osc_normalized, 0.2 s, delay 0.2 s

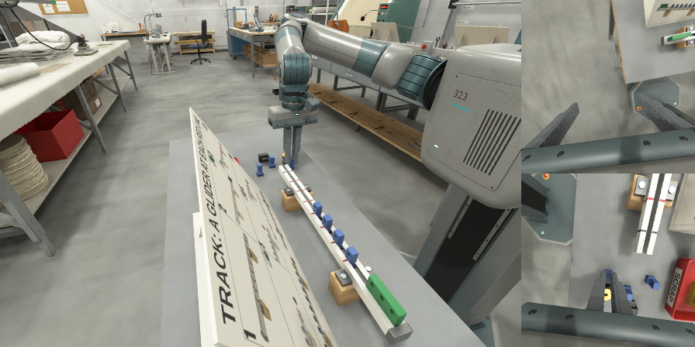R 458 -232 35, 0 0 -100, 100 5 0, 11. L 348 492 240, 0 0 -100, 0 -100 0, 128. Base. Camera 686 381 416, -18 -82 -55, -97 23 -3

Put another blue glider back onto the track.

[0.133, 0.142, 0.080, 0.000, 0.000, 0.000, 0.99, -0.002, -0.002, 0.002, 0.000, 0.000, 0.000, -1.00, 0.000, 0.000, 0.000]
